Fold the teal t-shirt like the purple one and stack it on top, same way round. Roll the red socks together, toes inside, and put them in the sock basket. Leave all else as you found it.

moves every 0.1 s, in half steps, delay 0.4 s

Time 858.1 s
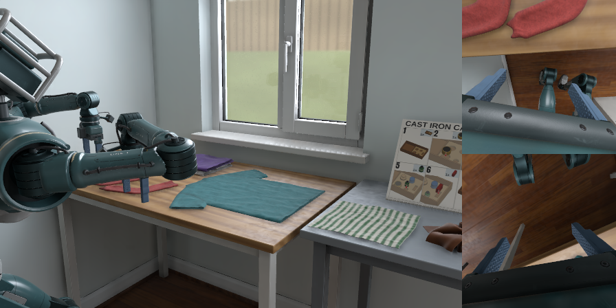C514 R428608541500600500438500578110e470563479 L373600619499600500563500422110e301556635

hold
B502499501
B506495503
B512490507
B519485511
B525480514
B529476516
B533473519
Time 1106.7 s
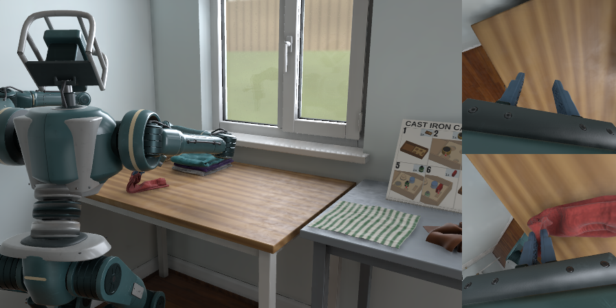C514 R405622638443579477573562530008e493582600 L342606686500600500591500542050e290546632

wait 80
L501500497
R497504499499498503500 L509500485501500497500
R497506497498498505500 L518500471502502495500
R495506498496498506500 L523500462503502492500
R497506497496498506500 L525502460503502492500
R497508497497496508500 L526502457503502492500
R497508499497496508500 L529502454503502492500
R497506499497498508500 L530504453503502490500e487496488
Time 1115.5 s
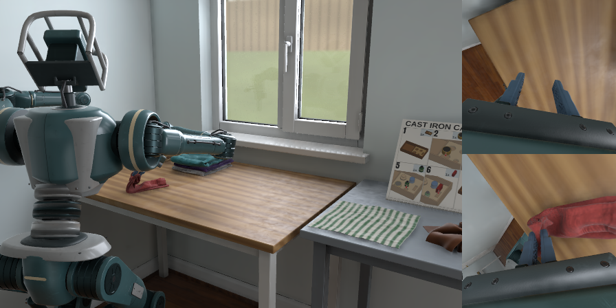C514 R405622637442578476571563530008e493583600 L344606683502600501591498541050e288546631

R497506499497498508500 L530506453503502490500
R497506499497496508500 L534506451503502490500
R499506498496496506500 L534506451503502490500
R502506499498496505500 L534506451504502490500
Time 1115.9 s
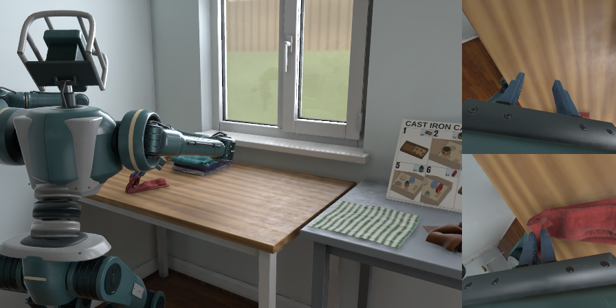C514 R404624637438574472567568530008e492586600 L350606673508600504592491539050e284546629

R503504503498496505500 L537506453504502488500
R506504504497496503500 L539508454504502488500
R509504505499496503500 L538510456504502490500
R510504504500496504500 L536510457504504490500e503498503
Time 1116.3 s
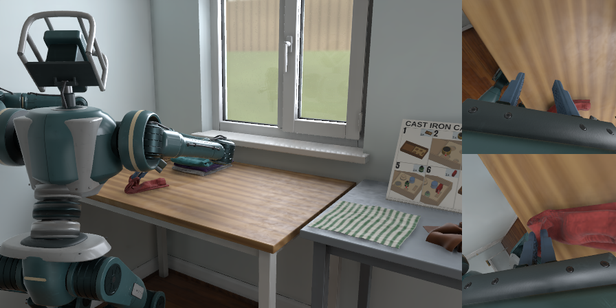C514 R404625637435569469563572530008e491589599 L358608661516598507591483537050e281547627

R509504507498496505500 L537512459504504488500e506498504
R509504507 L537514463502502488500
R509506505498498501500 L535516464502500488500
R509504505498498501500 L535516464504502490500
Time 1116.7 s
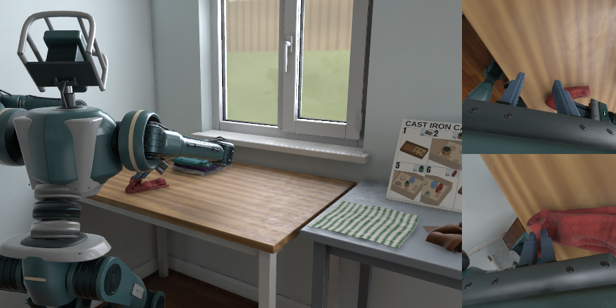C514 R405626638434567466560574531008e491589600 L367610651525596510590473535050e282547627

R508504503 L534518467504502490500
R508504503501498502500 L531520470503502490500
R508506503 L529520471503502490500
R506504504500498500500 L529518475503502490500
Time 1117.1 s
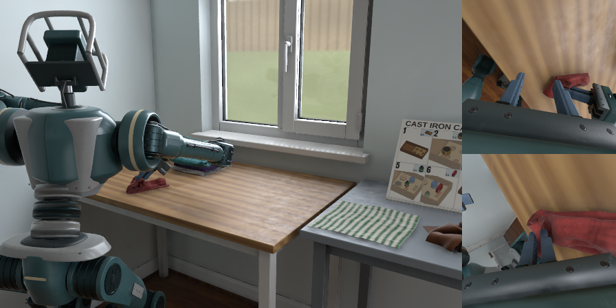C514 R407627639434566464558575531008e490590600 L374612644532594512588466533050e283548628

R507504506500498500500 L528518478503500490500
R506504504 L524518479503500492500
R505504502499498503500 L523518482503502492500e518510512
R505502502 L522516485503502492500
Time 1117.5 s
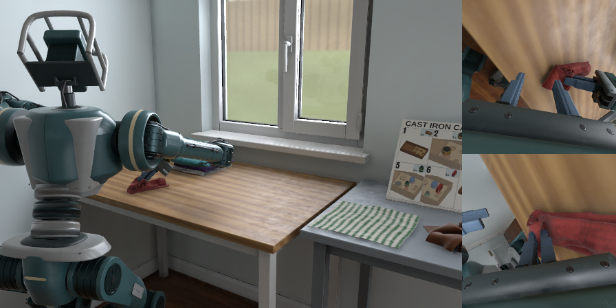C514 R409628640434565463557576531008e490590600 L381617637539591514586458531050e287550631

R503502503500498500500 L518516486502500495500
R503502501 L510510494
hold
hold
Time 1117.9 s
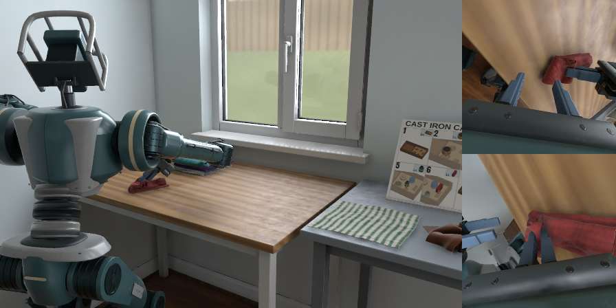C514 R410629641434565462556576532008e490591600 L387621632545588516583452529050e291553634

hold
hold
hold
hold
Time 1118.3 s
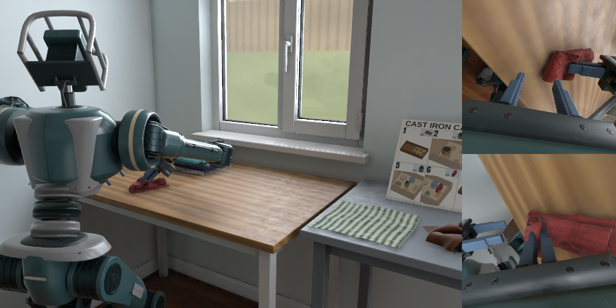C514 R411629641434565461556576532008e490591600 L389623631547587517582450529050e293555636

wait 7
R500502500 L500502500499502498492
R497502499499500503500
R496504500 L502504499500502500500
R496504500499500503500 L503506501
R495502498 L503506501500504500500
R494502496499500503500 L503506501
R494502496 L503506501500504500500
